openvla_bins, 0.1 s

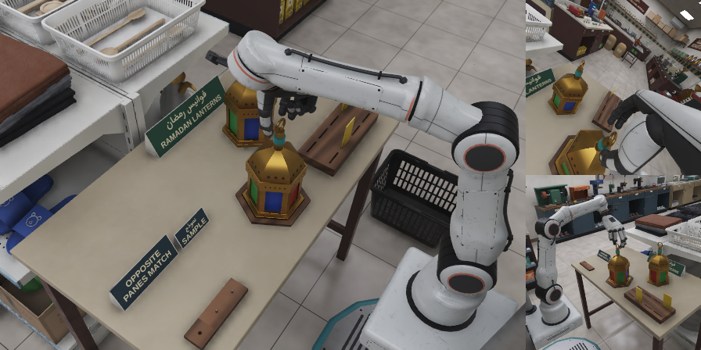R 36 -128 1138, -5 64 77, 57 -61 55, 56, tips 21 28 176, 34 105 178, 9 107 177, -14 57 94, -30 56 84. Base. Camera 1059, 5 -66 -75

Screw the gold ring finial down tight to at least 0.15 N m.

128 128 128 127 127 127 105 128 128 128 128 128 128 128 128 128 128 128 128 128 128 128 128 128 128
